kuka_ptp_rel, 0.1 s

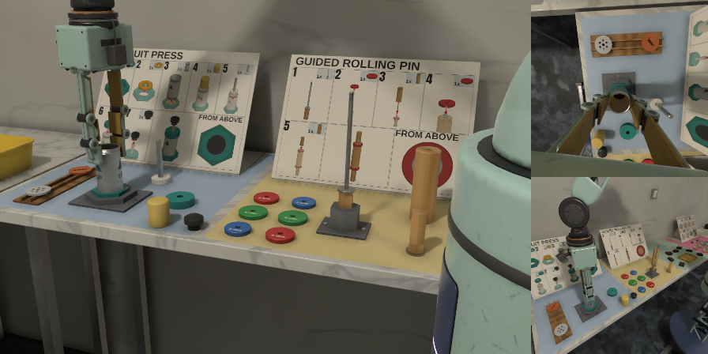R joints 26 53 92 0 35 165, 799 -374 111, 0 0 -100, -19 -98 0, 51. Torso joints 228. Base. Camera 157 519 419, 30 -89 -33, -95 -32 0

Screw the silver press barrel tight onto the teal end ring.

GRIP(62.8)
